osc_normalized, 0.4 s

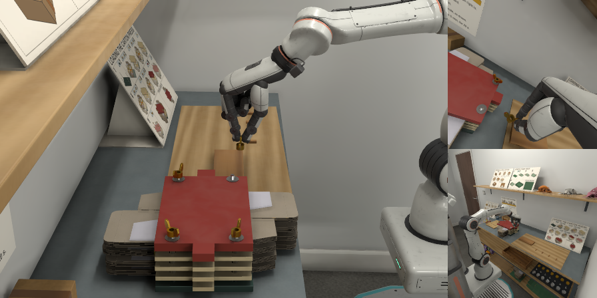R 584 54 184, 7 -2 -100, 98 -21 7, 0, tips 21 51 177, 24 72 178, 9 63 91, -14 60 81, -31 58 74. Base. Camera 622 1372 759, 0 -91 -42, -100 0 1

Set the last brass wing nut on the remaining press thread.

[0.041, 0.327, -0.116, 0.003, 0.001, 0.037, 1.00, 0.000, 0.000, 0.000, 0.000, 0.000, 0.000, 0.000, 0.000, 0.000, 0.000, 0.000, 0.000, 0.000, 0.000, 0.000, 0.000, 0.000, 0.000]
